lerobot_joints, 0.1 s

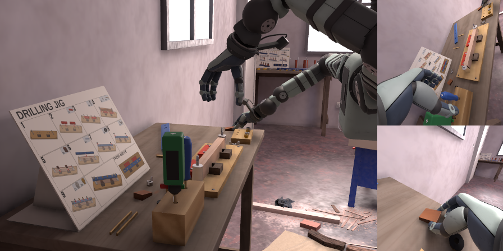R joints 106 81 40 100 11 42 0, 523 -518 12, 69 16 -70, 23 -97 1, 14, tips 12 20 104, 12 57 105, 5 37 58, -8 34 52. L joints 167 73 51 115 76 -25 -74, 411 320 286, 0 0 -100, -86 51 0, 66, tips 13 0 105, 17 -79 105, 3 -79 105, -11 -79 102. Torso joints 714. Base. Camera 251 1181 432, 26 -94 -23, -96 -27 0
{"right_j1.pos": 106.3, "right_j2.pos": 81.3, "right_j3.pos": 40.4, "right_j4.pos": 99.9, "right_j5.pos": 11.2, "right_j6.pos": 41.9, "right_j7.pos": 0.1, "right_grip.pos": 17, "right_thumb_x.pos": 12.3, "right_thumb_y.pos": 20.2, "right_thumb_z.pos": 104.0, "right_index_x.pos": 12.3, "right_index_y.pos": 57.2, "right_index_z.pos": 104.9, "right_middle_x.pos": 5.3, "right_middle_y.pos": 36.5, "right_middle_z.pos": 57.9, "right_ring_x.pos": -8.3, "right_ring_y.pos": 34.0, "right_ring_z.pos": 52.2, "left_j1.pos": 166.7, "left_j2.pos": 73.4, "left_j3.pos": 50.8, "left_j4.pos": 114.7, "left_j5.pos": 76.1, "left_j6.pos": -25.4, "left_j7.pos": -74.2, "left_grip.pos": 82, "left_thumb_x.pos": 12.9, "left_thumb_y.pos": 0.3, "left_thumb_z.pos": 104.6, "left_index_x.pos": 17.5, "left_index_y.pos": -78.9, "left_index_z.pos": 105.1, "left_middle_x.pos": 2.9, "left_middle_y.pos": -78.7, "left_middle_z.pos": 105.1, "left_ring_x.pos": -10.6, "left_ring_y.pos": -78.7, "left_ring_z.pos": 102.4, "t1.pos": 713.7, "forward.pos": 0.0, "left.pos": 0.0, "turn_left.pos": 0.0}

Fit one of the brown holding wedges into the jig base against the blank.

{"right_j1.pos": 106.3, "right_j2.pos": 81.3, "right_j3.pos": 40.4, "right_j4.pos": 99.9, "right_j5.pos": 11.2, "right_j6.pos": 41.9, "right_j7.pos": 0.1, "right_grip.pos": 0, "right_thumb_x.pos": 13.5, "right_thumb_y.pos": 36.7, "right_thumb_z.pos": 99.2, "right_index_x.pos": 14.7, "right_index_y.pos": 41.4, "right_index_z.pos": 100.0, "right_middle_x.pos": 5.3, "right_middle_y.pos": 36.5, "right_middle_z.pos": 55.4, "right_ring_x.pos": -8.3, "right_ring_y.pos": 34.0, "right_ring_z.pos": 49.8, "left_j1.pos": 166.7, "left_j2.pos": 73.3, "left_j3.pos": 50.8, "left_j4.pos": 114.8, "left_j5.pos": 76.1, "left_j6.pos": -25.3, "left_j7.pos": -74.2, "left_grip.pos": 82, "left_thumb_x.pos": 13.4, "left_thumb_y.pos": 0.4, "left_thumb_z.pos": 104.1, "left_index_x.pos": 17.5, "left_index_y.pos": -78.7, "left_index_z.pos": 105.1, "left_middle_x.pos": 2.9, "left_middle_y.pos": -78.9, "left_middle_z.pos": 105.1, "left_ring_x.pos": -10.5, "left_ring_y.pos": -78.9, "left_ring_z.pos": 102.4, "t1.pos": 713.7, "forward.pos": 0.1, "left.pos": 0.0, "turn_left.pos": 0.0}
